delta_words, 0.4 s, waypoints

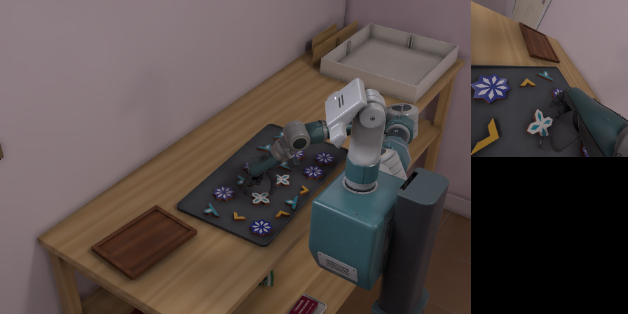R 72 1210 1533, -3 100 0, -100 -3 -6, 43, tips 15 7 125, 15 86 125, 6 44 74, -10 40 66, -21 39 59. Base. Camera 2091, 0 58 82, 100 0 0

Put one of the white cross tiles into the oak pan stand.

R left 1 down 7 away 2 open 1t500498500i500501500m500500500r500500500l500500500
